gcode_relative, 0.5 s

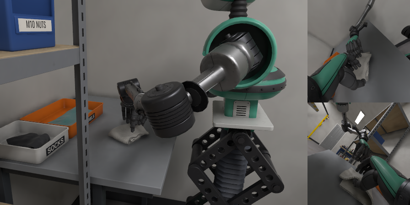R 378 -66 47, 9 74 -67, 7 67 74, 26, tips 15 25 124, 21 65 126, 4 67 125, -12 67 122, -28 70 109. L 368 54 89, 6 -9 -99, -18 98 -10, 41, tips 15 -19 125, 21 -75 125, 4 -75 126, -13 -75 122, -28 -77 109. Base. Camera 106 942 470, 20 -94 -29, -97 -22 5

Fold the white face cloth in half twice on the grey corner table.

T1 G91 G1 X-0.2 Y-2.2 Z-0.3 A0.0 B0.0 C0.0 S6.2
T1 M100 (thumb) 0.1 7.5 0.1
T1 M100 (index) 0.0 -10.4 0.2
T1 M100 (middle) 0.0 -7.9 0.1
T1 M100 (ring) 0.0 -8.0 0.1
T1 M100 (little) -0.2 -9.4 0.0
